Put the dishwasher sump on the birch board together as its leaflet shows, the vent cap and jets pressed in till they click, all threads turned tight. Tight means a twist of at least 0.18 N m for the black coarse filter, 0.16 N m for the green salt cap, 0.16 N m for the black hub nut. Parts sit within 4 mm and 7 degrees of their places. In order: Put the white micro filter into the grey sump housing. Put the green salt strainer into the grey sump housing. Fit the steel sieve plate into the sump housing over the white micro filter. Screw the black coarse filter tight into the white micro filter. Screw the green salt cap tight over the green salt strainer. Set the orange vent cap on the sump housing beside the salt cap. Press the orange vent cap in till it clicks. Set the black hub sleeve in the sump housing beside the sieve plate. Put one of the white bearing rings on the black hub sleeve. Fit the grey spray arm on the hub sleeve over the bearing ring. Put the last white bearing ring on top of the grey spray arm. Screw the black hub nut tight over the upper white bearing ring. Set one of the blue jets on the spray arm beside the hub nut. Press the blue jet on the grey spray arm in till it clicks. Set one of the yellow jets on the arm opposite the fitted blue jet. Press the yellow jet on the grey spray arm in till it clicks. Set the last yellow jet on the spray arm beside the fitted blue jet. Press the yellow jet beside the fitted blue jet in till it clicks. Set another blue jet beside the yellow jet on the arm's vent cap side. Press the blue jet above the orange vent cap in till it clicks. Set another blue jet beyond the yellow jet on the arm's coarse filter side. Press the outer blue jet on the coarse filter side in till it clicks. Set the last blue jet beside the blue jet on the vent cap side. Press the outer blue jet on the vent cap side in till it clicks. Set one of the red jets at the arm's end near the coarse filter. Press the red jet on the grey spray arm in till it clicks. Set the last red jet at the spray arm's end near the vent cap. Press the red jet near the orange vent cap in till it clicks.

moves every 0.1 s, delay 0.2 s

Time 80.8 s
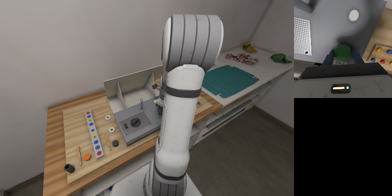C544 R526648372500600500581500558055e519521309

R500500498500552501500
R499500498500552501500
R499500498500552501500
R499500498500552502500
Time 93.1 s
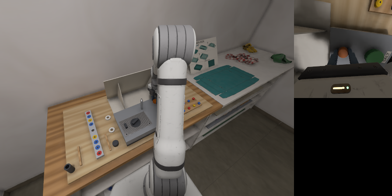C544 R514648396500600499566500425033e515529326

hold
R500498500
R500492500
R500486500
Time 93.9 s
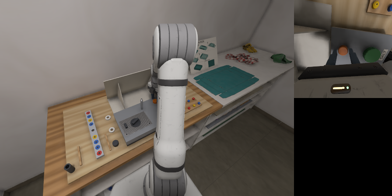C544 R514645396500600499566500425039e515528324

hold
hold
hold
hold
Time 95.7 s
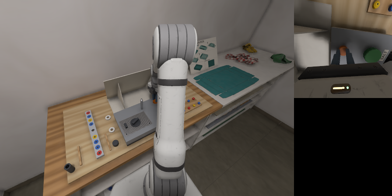C544 R514645396500600499566499425018e515528325

R500490500
R500495501
hold
hold
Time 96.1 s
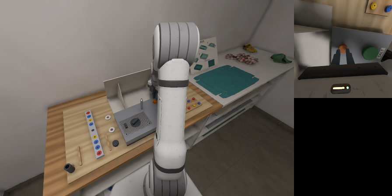C544 R514641396500600499566500425018e515527322

hold
hold
R498494488500499500526
R495487475500497500500
R489481462500494500500
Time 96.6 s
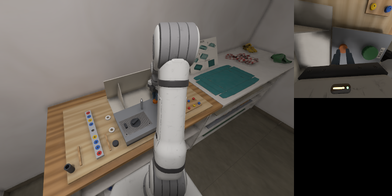C544 R514641395500600499566499425018e515526320

R483480456500492500500
R477484455500490500500
R471489455500489500500
R466494458499488500500
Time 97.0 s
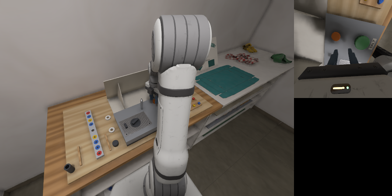C544 R510634382500600499572500430037e514521307

R461499462499487500500
R458503465499486501500
R456505466500486501500
R455506467500487501500
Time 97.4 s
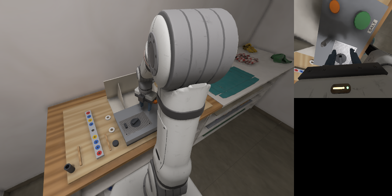C544 R496631364500600500583499444044e513517291

R455506467500487500500
R455506467499488500500
R455506467499489501500
R456507466499489501500
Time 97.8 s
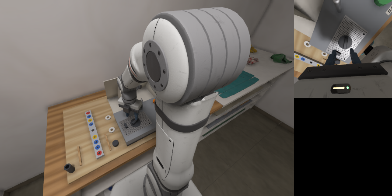C544 R477634349501600500593499462044e512517286

R456507466500489501500
R456506465500490501500
R456506465499491501500
R456507465499491501500
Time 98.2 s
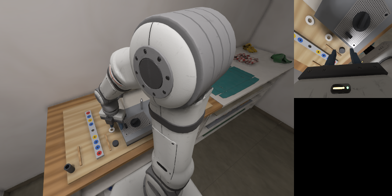C544 R459636335501600500598499478044e508517285

R456507465499490501500
R457507465500490501500
R457507465500490501500
R456507464499489501500
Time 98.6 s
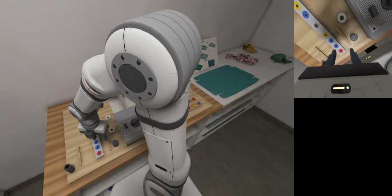C544 R441639320500600500600500492044e501518287

R457508465499489500500
R461508467499490500500
R466507471500491501500
R475504479500494501500
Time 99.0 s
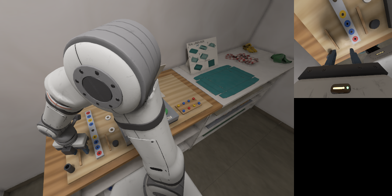C544 R423642305501600500600499508044e488521286

R483503487499496501500
R491502493
R495501496500498500500
R497500497
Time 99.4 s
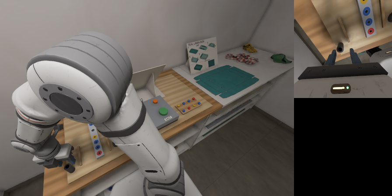C544 R411644296500600500598500518044e479524284

hold
R499500500
hold
hold
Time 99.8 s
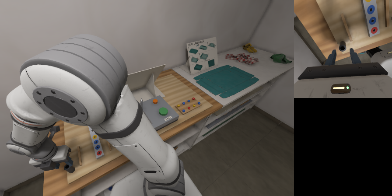C544 R410644295500600500598500519044e478524284

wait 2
R500508501
R499515501500500501500
R499518501
R500516500
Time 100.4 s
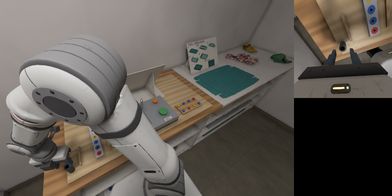C544 R410647295500600500598500519044e476525284

R500514500
R499512500500500500478
R500508500
R500504500
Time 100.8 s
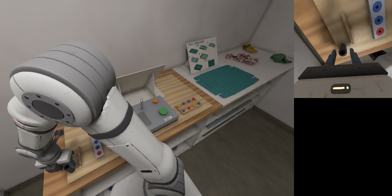C544 R410653295499600500598501519044e472527285

hold
hold
hold
hold
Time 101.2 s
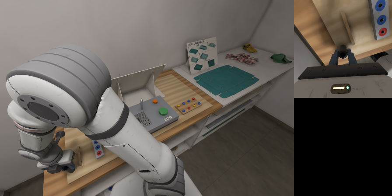C544 R410655295499600500598500519027e471527285

hold
R501488501
R503478503
R510477510
R518481518
R526484528
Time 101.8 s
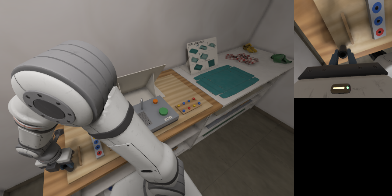C544 R411649296499600500598501519027e477524285

R533485534
R535485537
R536484538
R536484538
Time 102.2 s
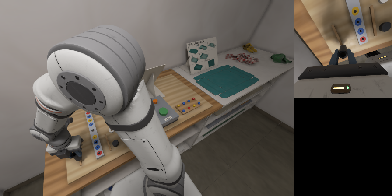C544 R421643306499600500598501519027e486521287

R536485537
R536485537
R536485538
R536485538
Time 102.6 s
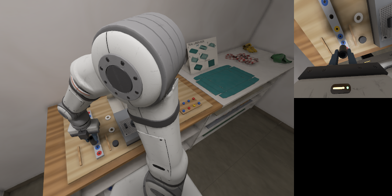C544 R436636322499600499598501519027e499518288

R536485538
R536484538
R536484538501500499500
R535485538
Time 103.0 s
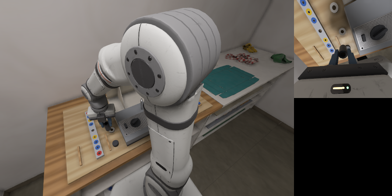C544 R453629340498600499598502519027e508517286

R536485538
R536485538
R536485538
R536485538501500498500
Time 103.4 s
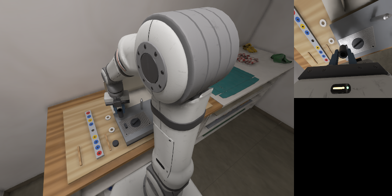C544 R467623354498600499598502519027e510517287

R535485537
R532486533
R527489528
R519492520
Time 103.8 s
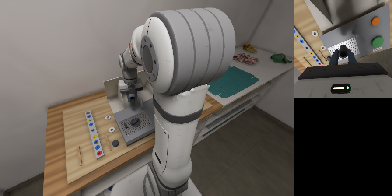C544 R482617370499600500598501519027e511517291

R511495513
R506497507
R504498504
R502499503
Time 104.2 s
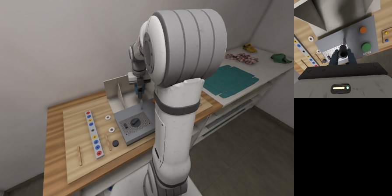C544 R491613379500600500598500519027e511518296

R501499502
hold
hold
hold
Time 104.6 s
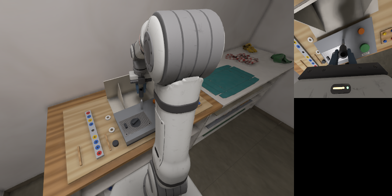C544 R492612380500600500598500519027e511518297

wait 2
R500508500
R501516500499500500500
R501517500
R500514500
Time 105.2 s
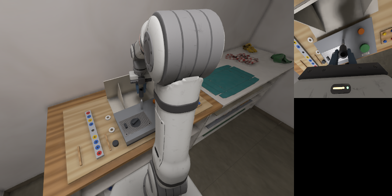C544 R492614380500600500598500519027e511518297

R500511499
R500511500
R500516500
R500521500
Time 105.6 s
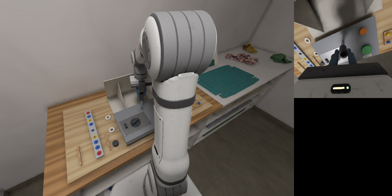C544 R492621380500600499598500519027e511519301

R500526500
R500528500
R500529500
R500527500
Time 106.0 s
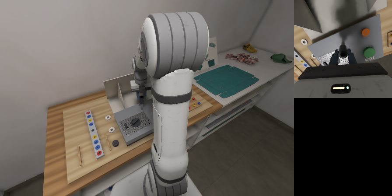C544 R492630380500600499598500519027e509521306

R500522500
R500514500
R500507500
hold
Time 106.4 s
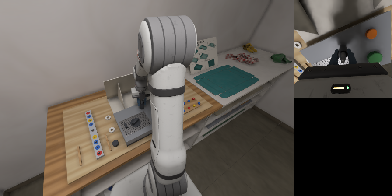C544 R492640380500600499598500519027e508522311

hold
R500501499500500500511
hold
hold
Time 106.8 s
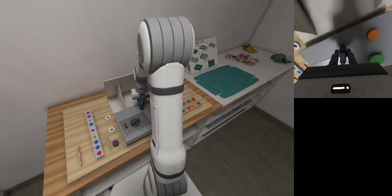C544 R492642380500600499598500519027e508523312

hold
hold
hold
R500486500
R500472500
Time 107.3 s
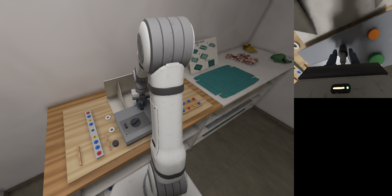C544 R492642380500600499598500519038e508523312

R496463497500501500500
R490462494500503500514
R479469487500507500500
R469480480500511500500
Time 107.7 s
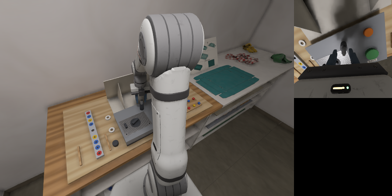C544 R490630379500600500598500518038e509521306

R460493476500514501500
R456503475500516501500
R455512474499517501500
R455518474499517501500
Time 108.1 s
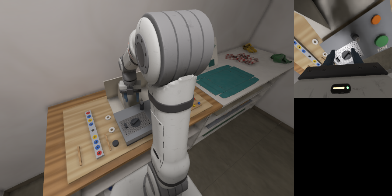C544 R476623371500600500600500501052e508518297

R457524476500517501500
R461528477500517500500
R467535477499518500500
R473540479500518501500
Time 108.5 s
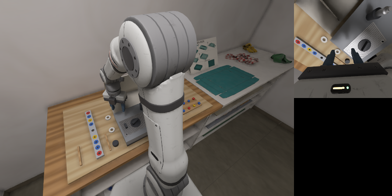C544 R456633359500600500596500472052e501520299

R482540481500516501500
R489535484500513501500
R495526490500509501500
R498517494500506501500
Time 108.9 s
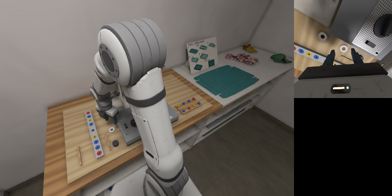C544 R448647352500600500588500452052e493522303

R500509496
R500505498500502500500
R500503499
R499503499
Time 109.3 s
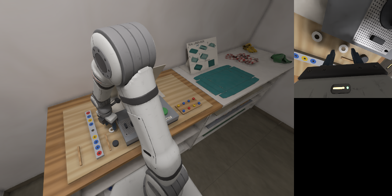C544 R447654349500600501584500445052e488524306

hold
hold
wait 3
R501507500
R501515499499501500500
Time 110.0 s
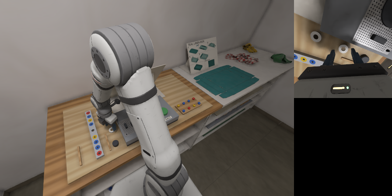C544 R446655349500600500583500445052e488525306

R500517499
R500514500500500500477
R501508499
R500503500
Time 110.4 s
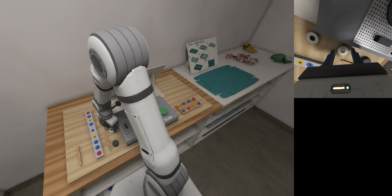C544 R447660348500600500583500444052e485526309

hold
R500500500
hold
hold
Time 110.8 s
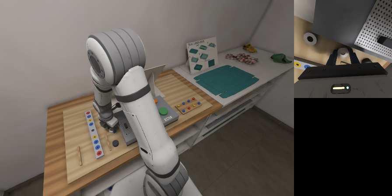C544 R447662349500600500583500444036e484527311

hold
R500487500
R501473501
R507460504
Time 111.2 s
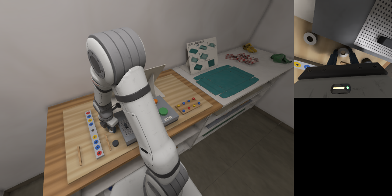C544 R447662348500600500583500444035e484527311

R513454508
R521456515
R529463520
R535471525
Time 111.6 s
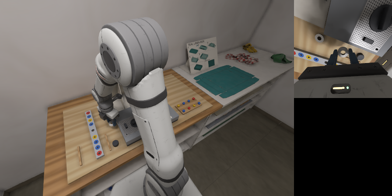C544 R452642352499600500583501444035e497521300

R539477528
R540480529
R541481529
R541481529
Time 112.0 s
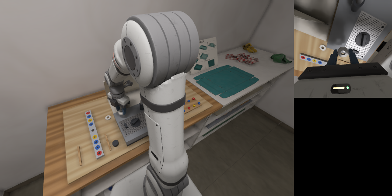C544 R466632362499600499583501444035e504519298

R540481528
R535483525
R530486522501500499500
R521491515
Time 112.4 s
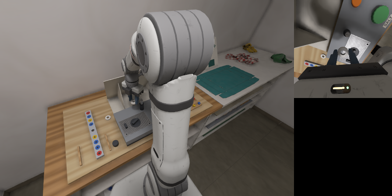C544 R484623375499600499583501444035e509519298

R513495509
R507497506
R504498504
R502499502
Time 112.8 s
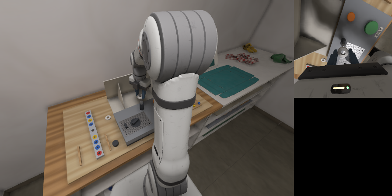C544 R491620380500600500583500444035e511519300

R502499500
R501499500
hold
hold
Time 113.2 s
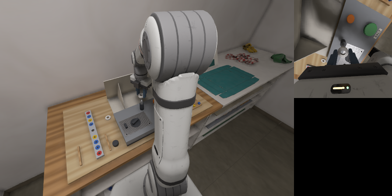C544 R492620380500600500583500444035e511519300

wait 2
R500508500
R500517500499500500500
R500518501
R500513501
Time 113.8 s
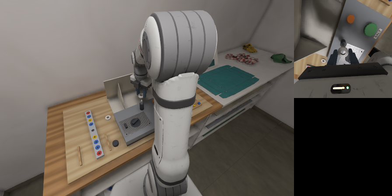C544 R492621380500600500583500444035e511519300

R501510500
R501512499
R500517500
R500520500
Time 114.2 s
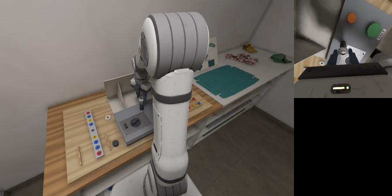C544 R492628381500600499583500444035e510520305

R500517500
R500513500
R500507500
hold
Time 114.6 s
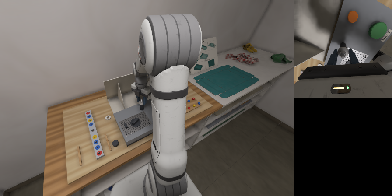C544 R492635380500600499583500444035e509521308

R500501500
hold
R500501500500500500511
hold
hold
